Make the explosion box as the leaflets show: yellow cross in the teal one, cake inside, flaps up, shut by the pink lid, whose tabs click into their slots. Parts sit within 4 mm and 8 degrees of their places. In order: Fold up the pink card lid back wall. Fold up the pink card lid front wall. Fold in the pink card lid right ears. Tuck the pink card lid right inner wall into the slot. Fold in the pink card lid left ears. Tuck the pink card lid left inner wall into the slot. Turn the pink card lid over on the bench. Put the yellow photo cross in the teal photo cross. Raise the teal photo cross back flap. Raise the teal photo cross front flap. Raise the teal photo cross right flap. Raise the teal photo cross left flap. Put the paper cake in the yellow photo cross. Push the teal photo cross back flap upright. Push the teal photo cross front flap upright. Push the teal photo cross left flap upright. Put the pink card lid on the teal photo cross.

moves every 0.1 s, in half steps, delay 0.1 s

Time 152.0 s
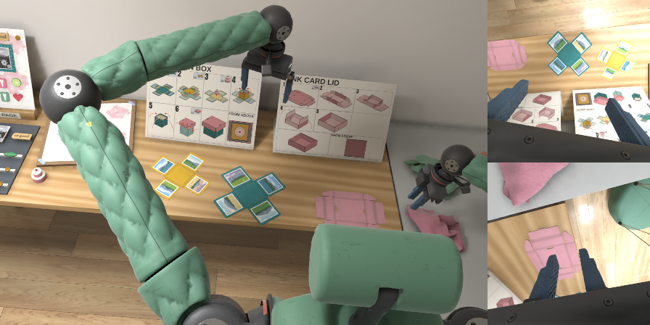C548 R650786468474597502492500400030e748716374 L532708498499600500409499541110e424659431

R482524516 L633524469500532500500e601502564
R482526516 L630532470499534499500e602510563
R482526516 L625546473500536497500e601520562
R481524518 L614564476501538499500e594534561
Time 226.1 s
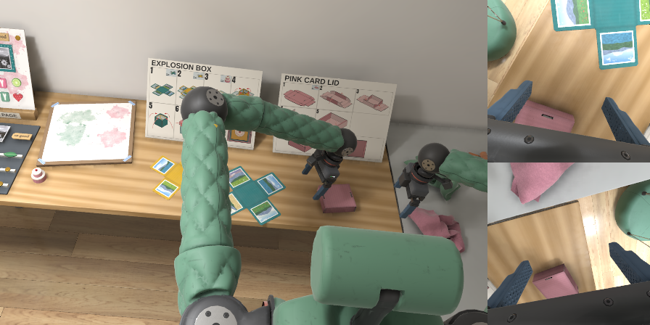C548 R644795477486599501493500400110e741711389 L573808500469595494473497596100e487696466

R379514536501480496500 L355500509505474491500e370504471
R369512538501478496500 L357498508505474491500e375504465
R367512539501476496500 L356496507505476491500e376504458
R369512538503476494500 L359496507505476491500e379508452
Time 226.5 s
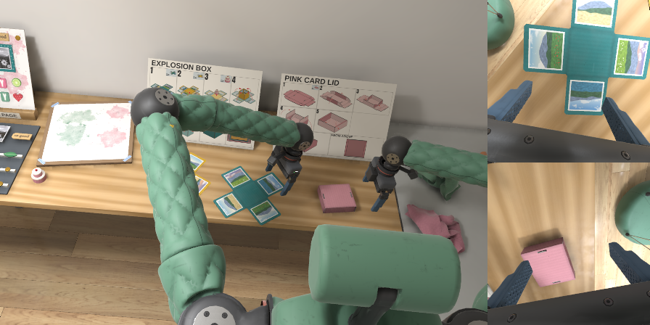C548 R620798485490599499508500400110e727710411 L544808502477597493456496590100e458694460

R369514538504476496500 L357496508505476491500e387510449
R369512538503478497500 L357498508505476491500e390514443
R369514538501478496500 L357498508507476490500e392516437
R367512539501476496500 L356498510507474490500e398520434
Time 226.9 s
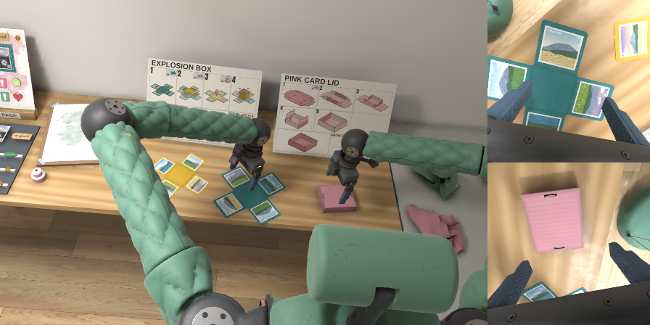C548 R596801492493600499522501402110e706710432 L518808504484599494443496582100e432694448

R369514538501476496500 L359496510505474491500e409516434
R370514539503478497500 L359498507505476491500e410532429
R372514540504478496500e360522568 L360496508507476493500e407552421
R375512540504476496500e360522554 L360496508507476493500e419554426
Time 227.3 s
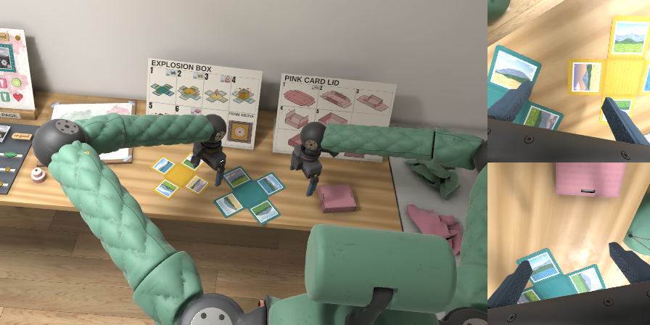C548 R569805501496600498538500408110e680713449 L488808507492600496429498570100e409696432

R377510537503478497500e359524548 L363496508505476491500e434536432
R401508529503482497500 L391496507505480494500e456520450
R429508522501486499500 L421496504504486496500e474516469
R465502512 L459494503503492497500
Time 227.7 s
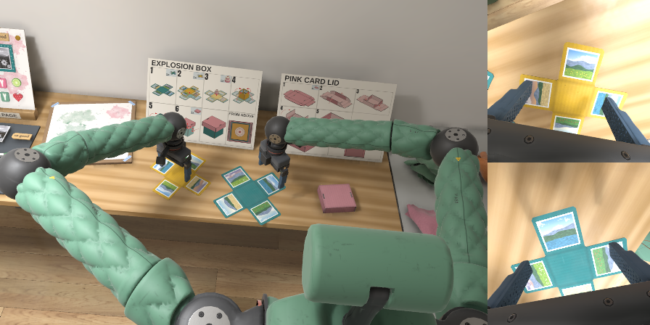C548 R542808510500600500553500415110e655715458 L459809510499600499418500557100e392703415

hold
R504496498
hold
hold
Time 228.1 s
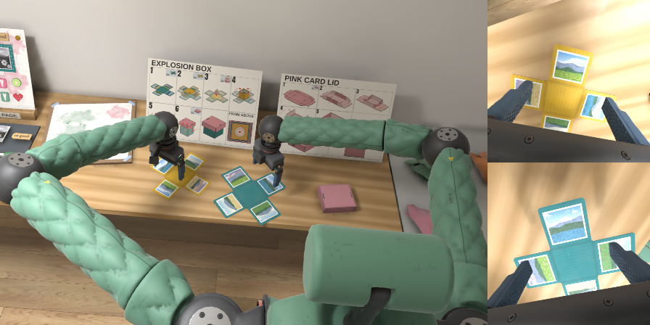C548 R539808511500600499555500416110e650716460 L456808510501600500416501555100e390704412

hold
R503498500
L504496498
L506496500
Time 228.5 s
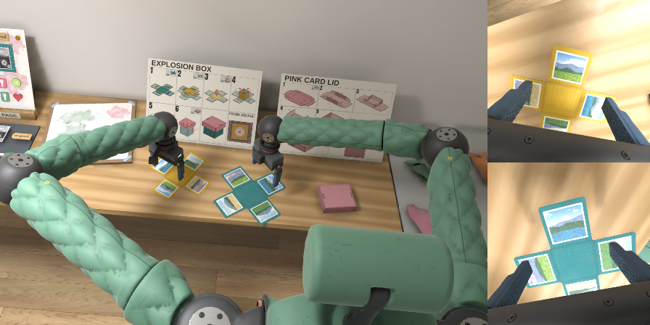C548 R539808511500600500555500416110e650716460 L455808510501600500416501555100e390704412

hold
hold
hold
R504530498501500499494 L501530496501500501492
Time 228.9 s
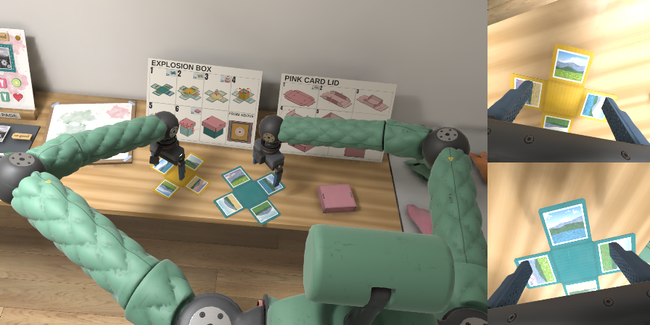C548 R539808511500600500554500416110e650716460 L456808510501600500416501555100e390704412

R506562497 L503562494
R507576495e479554502 L504576496e521536533
R506566497e480546501 L504564498e523528531
R504550498e480540501 L503548497500500500500e523526531
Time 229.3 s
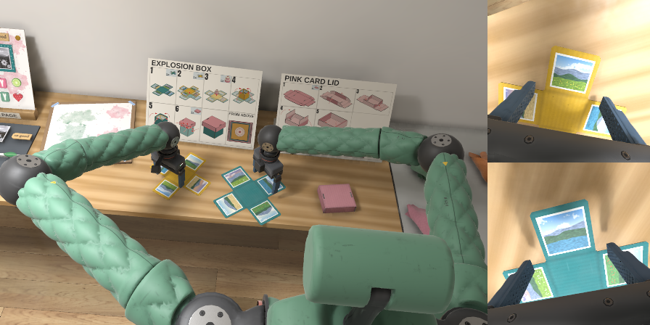C548 R540820511500600500554500416104e649722460 L456820510500600500416500555092e392708415

R503538497e483536501 L503536494e515522525
R501516499 L501516496
hold
hold
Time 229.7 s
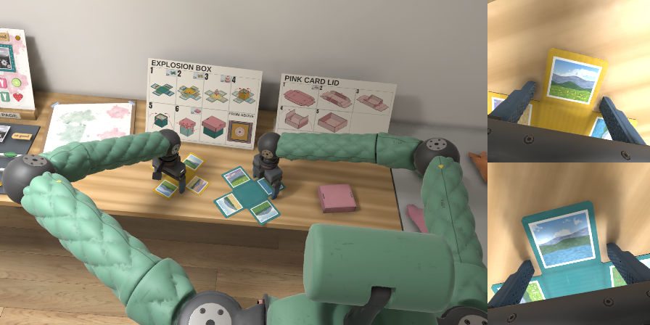C548 R540827511500600500554500416104e648726460 L456827510500600500416500555092e393710417

hold
R500500497500500500480 L501502499500500500480
hold
hold
hold
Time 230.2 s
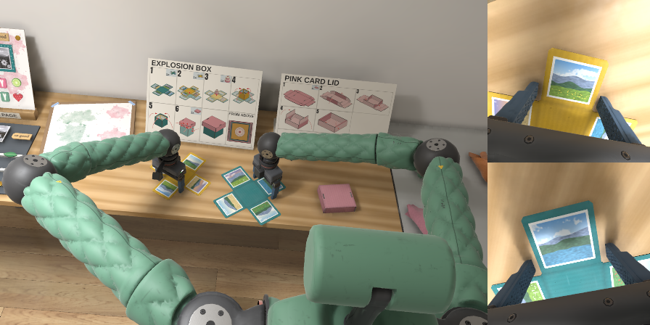C548 R540827511501600500554500416100e647727460 L456827510500600500416500555084e393711417

hold
R503500497
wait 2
R503496497499504501500 L500488497
R504494498499510501500 L500474497
R510494501500520500500 L504462498
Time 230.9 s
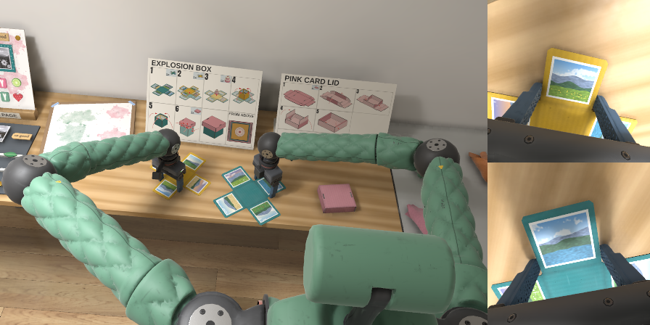C548 R540827511500600500553500415086e648727460 L456826510500600500416500555074e393711417

R511494502500530500500 L508458497500502500500
R511494502500536500500 L517458496500506500500
R511496502500540500500e492508500 L525464496500510500500e518492522
R510498501500538500500e490506502 L540476498500516500500e523490529
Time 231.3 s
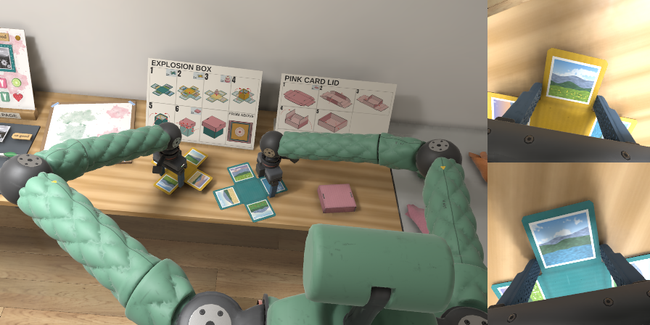C548 R542826512500600500533499406086e649727460 L458818510500600500418500557074e392708415

R509496502500534500500 L552484499500522500500
R504496501500522500500 L564492498500526500500
R503496500501512501514 L569496498500530500500
R501498499501506501500 L569498498500530500500e542504549
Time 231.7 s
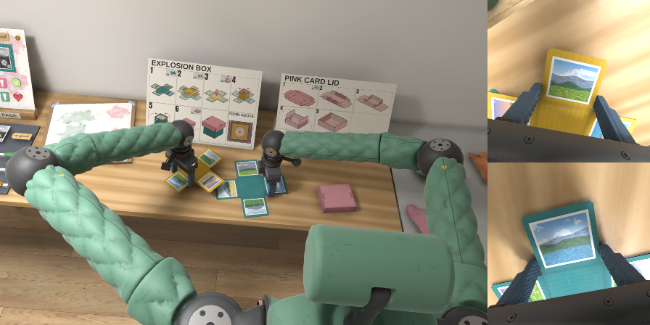C548 R543826513500600499513499401086e650727459 L469816510500600500428500569074e395706419

L572496498500530500500
R501494496 L572494498500530500500
R503484497 L569496498500530500500
R501456499 L569498498500530500500e546508547
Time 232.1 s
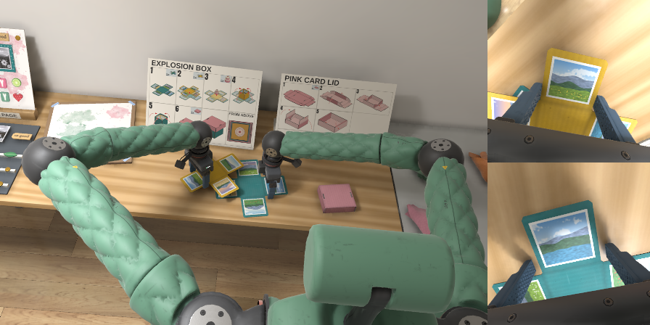C548 R543826513500600500511500401100e651727459 L482816510500600500443500582074e402706427

R501430499499500504460 L571498497500530500500e551502549
R506422500497500521460 L571496497500530500500
R513430498495500538460e577518478 L573496496500530500500
R516444501495500547460e585536472 L572494498500530500500
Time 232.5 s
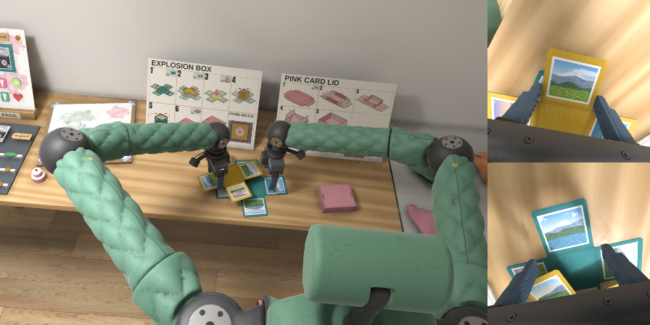C548 R544814513491600499511500401079e656722458 L498816509500600499464501593074e410705434

R514458499495500544462e571546472 L569496498501530499500
R507480498497500527500 L559502497501526499500
L550504499500520500500
L534510498500514500500
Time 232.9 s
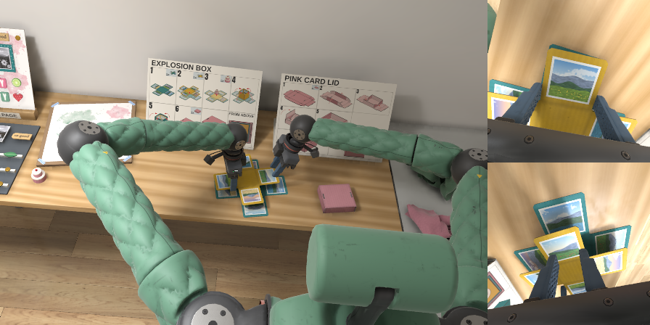C548 R546807513466594496511500401030e671727453 L511817509500600500483500599074e417705440

L518514498500508500500
L508510497
hold
hold
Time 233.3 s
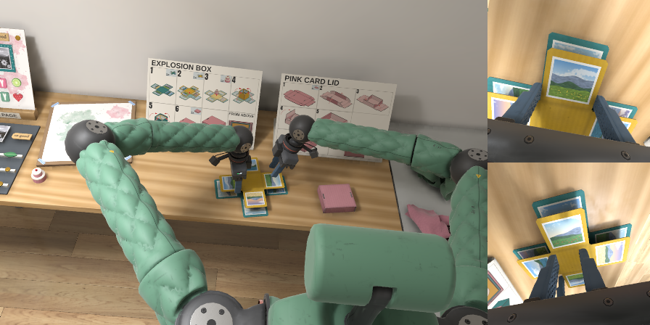C548 R545807513466594496511500401030e672728453 L514819509500600499488501599074e421707443

hold
R496500510497516497540 L500512497
R490504523494534495540 L500526497
R482506535492550490540 L500534497501502501500e521522516
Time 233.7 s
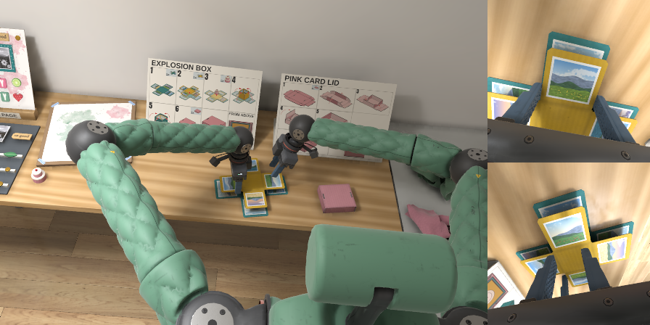C548 R545807514467594497504499400047e671728453 L514821509500600499488501599074e421708443

R479508543491562486540 L500530497
R478508548489570485500e425492524 L500518497
R480510546491570486500e419494524 L500504497500500500514
R480506546491570486500e415498523
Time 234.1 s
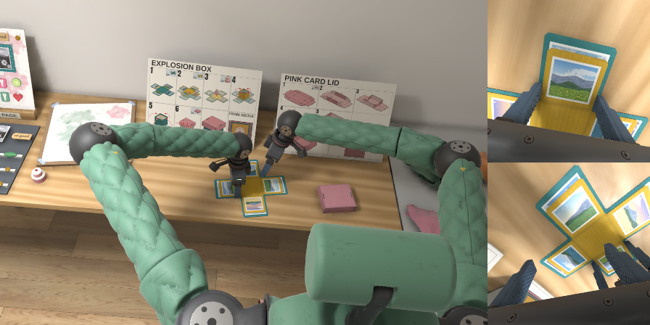C548 R541810524476597503460493409098e660725457 L514826509500600500489500599074e423710445

R480508546491572486500e412502520 L503496497501500499500
R480510546489572485500e407504516 L506478500502500491500
R480508546491572486500e403510515 L508462500502500480500
R479508543491572486500e396518514 L517468499504500457500
